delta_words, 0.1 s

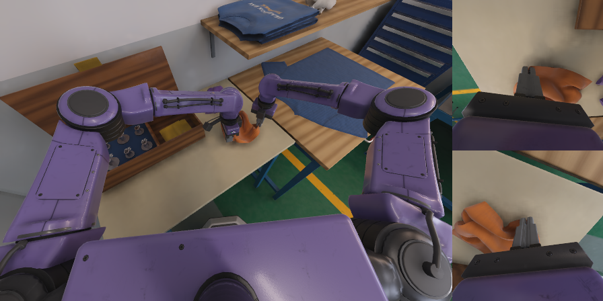R 160 568 478, 1 100 2, 89 1 -46, 2. L 12 548 375, 0 100 0, -30 0 95, 2. Base. Head -6 60. Camera 607, 0 87 50, 100 0 0

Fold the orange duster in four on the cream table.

R right 2 up 22 near 5 tipnear 1 cw 10 tipleft 1 close 2 L left 3 up 16 near 6 ccw 2 close 2
